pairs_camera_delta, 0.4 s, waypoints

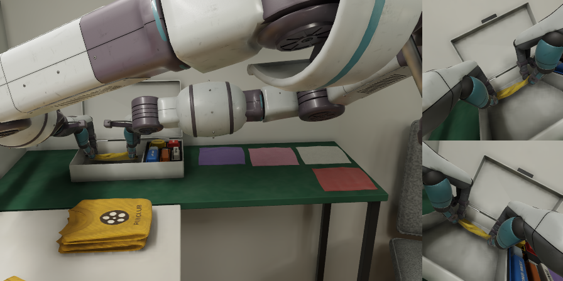R -249 31 1281, -20 77 60, -17 -63 76, 0, tips 21 47 154, 25 66 155, 9 54 85. L -371 32 1276, 18 76 63, -4 64 -77, 0, tips 21 -47 154, 26 -65 155, 9 -55 84. Base. Camera 519, -1 -94 -35

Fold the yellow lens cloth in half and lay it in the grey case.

R: position x=+2 y=+19 z=-11 thumb thumb_x=+1 thumb_y=+9 thumb_z=-3 index index_x=+1 index_y=-9 index_z=-3 middle middle_x=+0 middle_y=+0 middle_z=+0 | L: position x=+1 y=+19 z=-11 rotation rx=+0.0 ry=+0.0 rz=-0.1 thumb thumb_x=+1 thumb_y=-8 thumb_z=-2 index index_x=+1 index_y=+7 index_z=-2 middle middle_x=+0 middle_y=+0 middle_z=-1 | base forward=+0 left=+0 turn_left=+0.0
